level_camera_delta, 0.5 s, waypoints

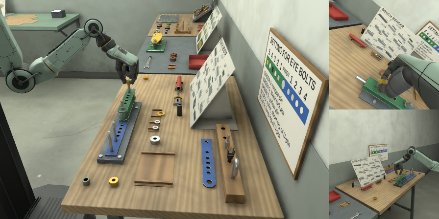R -165 486 1089, -3 100 1, 100 3 -8, 5, tips 20 38 148, 21 71 150, 8 55 76, -13 51 67. Base. Camera 626, -1 50 86, 100 1 0

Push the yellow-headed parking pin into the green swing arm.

R500536500501500501495t501511497i502489497m500499501r500500500 B500500500
